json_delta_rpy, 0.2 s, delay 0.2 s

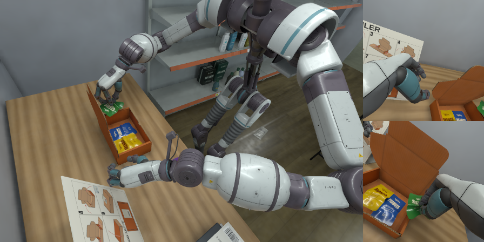R 641 -205 919, 9 4 -99, 99 13 10, 5, tips 19 44 152, 30 62 155, 6 78 153. L 720 156 960, 11 -78 -62, -99 -16 2, 39, tips 21 -28 153, 30 -88 154, 5 -88 154. Base. Camera 804 499 1562, -46 -51 -73, -83 54 14

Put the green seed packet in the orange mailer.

{"right": {"position": {"x": -1.5, "y": 42.0, "z": -2.8}, "rotation": {"roll": -0.5, "pitch": -0.6, "yaw": -2.2}, "grip": 0.00}}
